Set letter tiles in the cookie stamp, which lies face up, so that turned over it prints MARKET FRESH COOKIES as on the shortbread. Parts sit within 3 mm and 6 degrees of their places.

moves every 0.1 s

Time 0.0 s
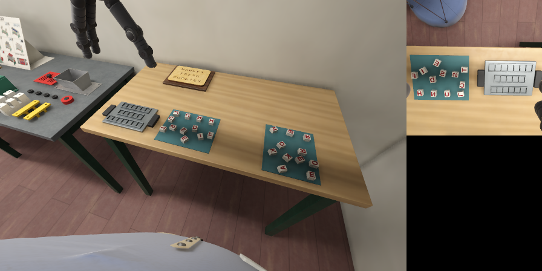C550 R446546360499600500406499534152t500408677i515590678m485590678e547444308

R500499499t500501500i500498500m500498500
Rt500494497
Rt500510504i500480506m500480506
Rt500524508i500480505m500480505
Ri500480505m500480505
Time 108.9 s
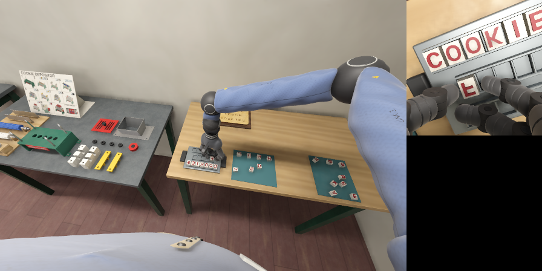C550 R512691376504600500417503556011t500470676i515518678m485489660e602560349

R499491500i500502501
R500483499i500503501
R505477498i500501500
R513476494e514482496
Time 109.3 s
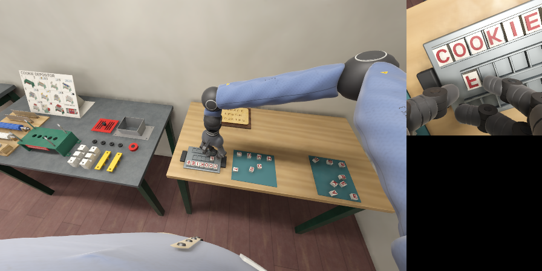C550 R513685376503600500417503556012t500470676i515519678m485489660e604557349

R525477491499499500500
R537480488i500499500
R550487485
R558494482500499500500e555491472
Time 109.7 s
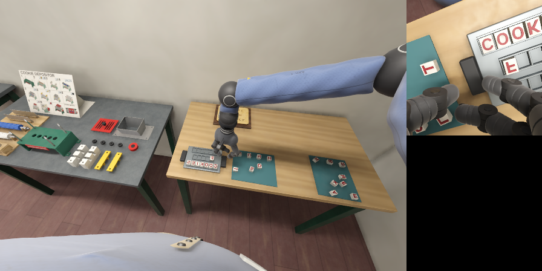C550 R531677371503600500417503555012t500470676i515519678m485489660e619550342

R562498480e555493468
R562498480499499500500e554494465
R561499481499499500500e555497461
R561499481500499500500e553496458
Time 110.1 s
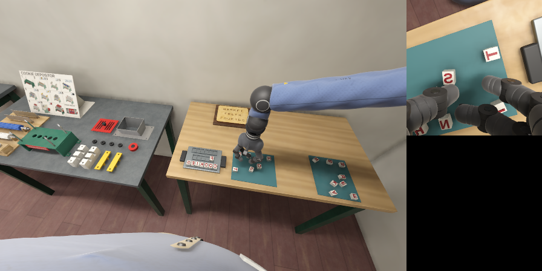C550 R557677363502600500416502554012t500470676i515518678m485489660e641547328

R562500480500499500500e551496455
R562498481500499500500e548494453
R561499480499499500500e547495450
R561499480499499500500e544496448
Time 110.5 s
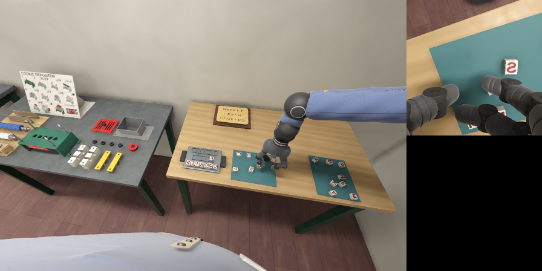C550 R583678355501600500415501552012t500470676i515518678m485489660e661545308

R561498481500499500500e541496446
R562499481500499500500e537499445
R561499481500499500500e534500444
R561499481500499500500e531500443
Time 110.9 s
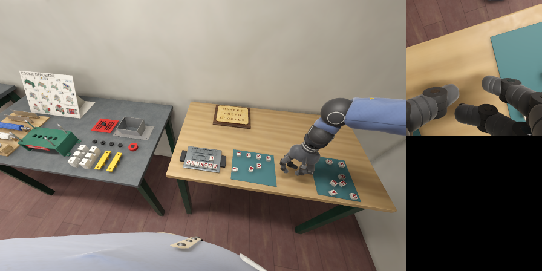C550 R609678347501600500414500551012t500470676i515518678m485489660e677543286

R561498481500499500500e526498446
R562499481499499500500e523499447
R562499481500498500500e520499447
R562500480e517502448
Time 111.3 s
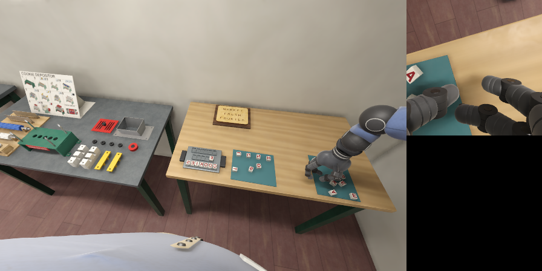C550 R635678340500600500413499549012t500470676i515518678m485489660e687542263

R561498481500499500500e515503449
R561499481e512502454
R561501481500499500500
R559505482e508516459
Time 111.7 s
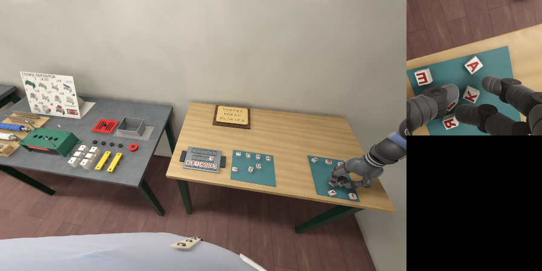C550 R661680332498600500412499548012t500470676i515518678m485489660e692544243

R552511484500499499500
R542513487500499499500
R528513492
R515512494
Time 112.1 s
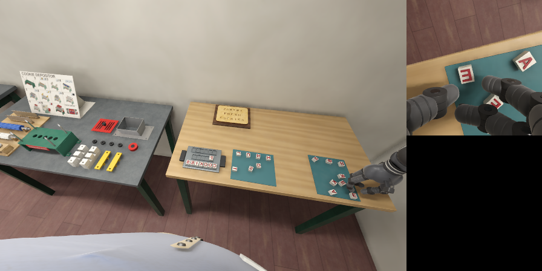C549 R677685327498600500412499547012t500470676i515518678m485489660e694548233

R506507497
hold
hold
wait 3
R498498500
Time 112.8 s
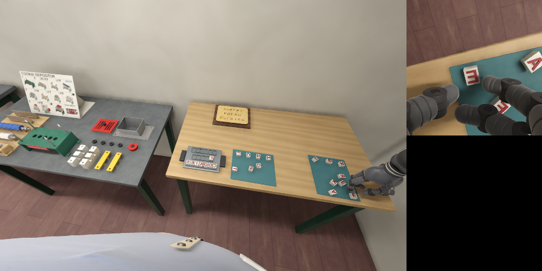C550 R679686327499600500412499547012t500470676i515518678m485489660e694549232

hold
hold
hold
R497504497500504500500
R495510494500507500500
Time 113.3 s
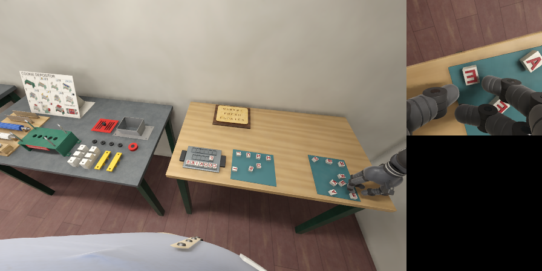C550 R678687327499600500413499549012t500470676i515518678m485489660e694550232

R496513495
R498512497500502500500
R499509499
R498505500
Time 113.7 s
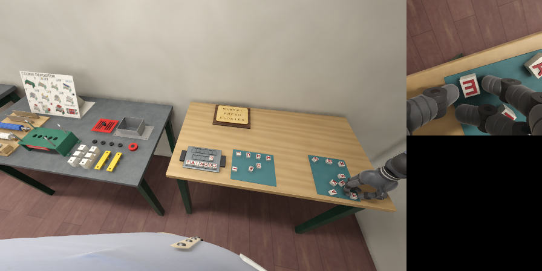C550 R678692325499600500415499553012t500470676i515518678m485489660e694552233

R498502500
hold
hold
R499498499
hold
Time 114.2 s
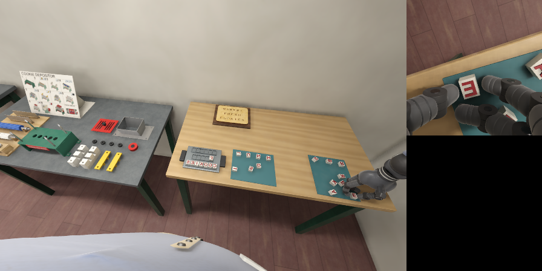C550 R678693325499600500415499553012t500470676i515518678m485489660e694552233

hold
Rt500502501i500496499
hold
Rt500503500i500496499
Rt500504500i500496499
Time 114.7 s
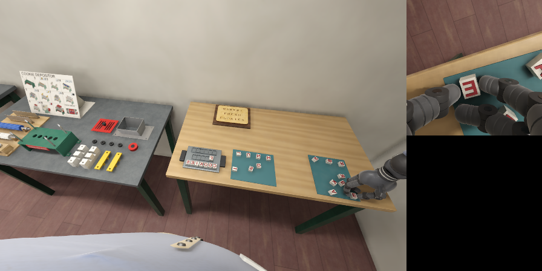C550 R678693325499600500415499553008t500472677i515515677m485489660e694552233

Rt500504499
Rt500504499i500496499
Rt500504499
Ri500496499
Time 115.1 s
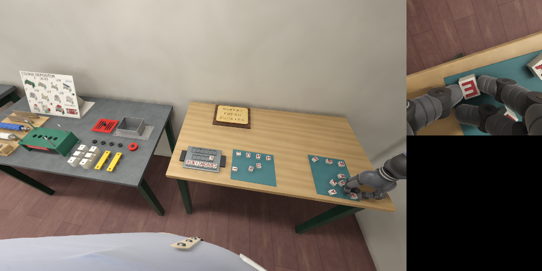C550 R678693325499600500415499553003t500475676i515512677m485489660e694552233

Rt500503500
Rt500503500
Ri500495498
hold
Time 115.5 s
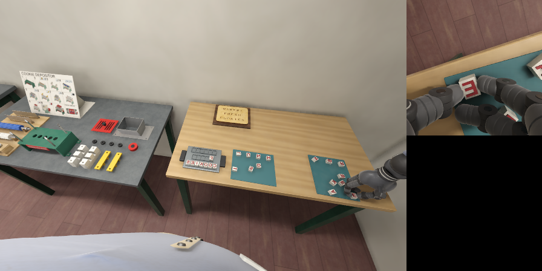C550 R678693325499600500415499553002t500476677i515512677m485489660e694552233

R499497499t500503499
R499491499e500496499
R498484500e501493498
R492477502500497500500e501491498
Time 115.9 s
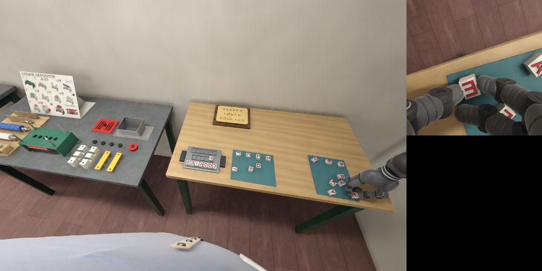C550 R677690325499600500415499552002t500476677i515512677m485489660e694551232

R484473503500493500500
R473474506500487500500
R462479510500481500500
R450487513499475500500e496494529
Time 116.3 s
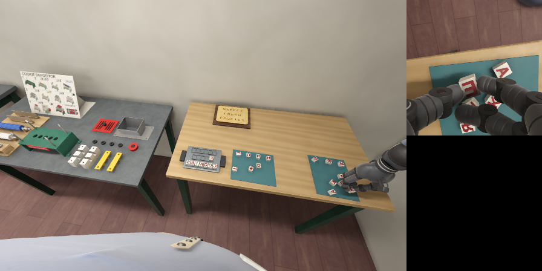C549 R665680329499600500406499533002t500476677i515512677m485489660e694548235

R441493516499471500500e494492539
R437497517500470500500e492494543
R436498517500469500500
R436498516500469500500
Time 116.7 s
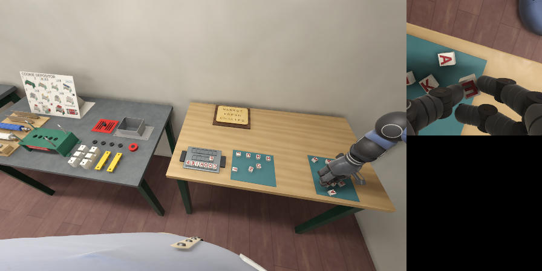C550 R639680336500600500401500489002t500476677i515512677m485489660e690545252

R437498515500469500500e485498549
R437499515500469501500e483497549
R437499516500469501500e478498553
R437498516500469500500e475500554
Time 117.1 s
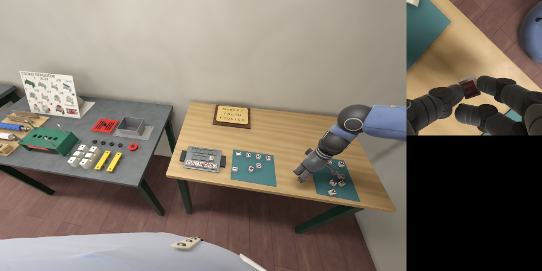C550 R614679343500600499415500447002t500476677i515512677m485489660e683543274

R437498517500469500500e473501553
R437498516500469501500e470500552
R437499515500469501500e466501552
R437498516500469500500e463499552
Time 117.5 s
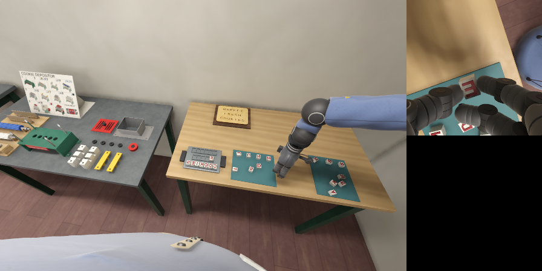C550 R588679350501600499447500415002t500476677i515512677m485489660e670542298

R437499516500469500500e461500550
R437497517500469501500e459499547
R437498516500469501500e456501545
R437499516501469500500e454502543
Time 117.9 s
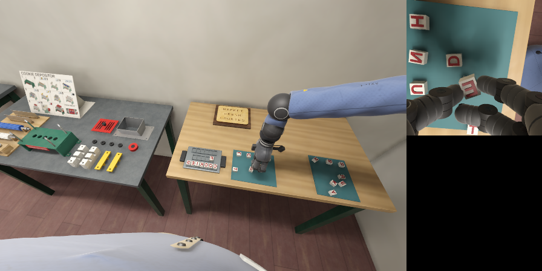C550 R562679357501600499490499400002t500476677i515512677m485489660e651542319

R437499516501469500500e451501541
R437499516500470501500e450497538
R437499516500470501500
R437498516501469501500
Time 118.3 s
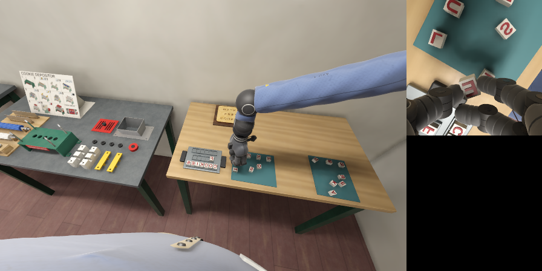C550 R536680364501600500534500406002t500476677i515512677m485489660e629541336

R437500516501469500500
R438501517501469500500e444499527
R439504516500470501500e442500524
R447507513500474501500
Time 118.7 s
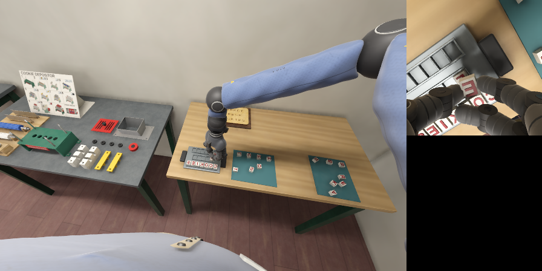C550 R511681371500600500571500430002t500476677i515512677m485489660e604541348

R457510510501479501500
R471511507501485500500
R482510504501491500500
R491506502
